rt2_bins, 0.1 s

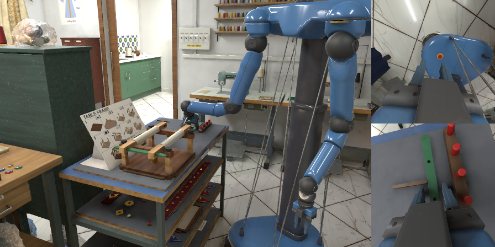R 113 -679 810, -50 -29 -82, -50 87 0, 45. L 175 213 567, 0 0 -100, 0 -100 0, 38. Base. Camera 1280 782 1436, -57 -76 -30, -80 60 0

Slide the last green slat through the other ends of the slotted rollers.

0 128 128 128 128 128 128 242 128 128 128 128 128 128 153 128 128 128
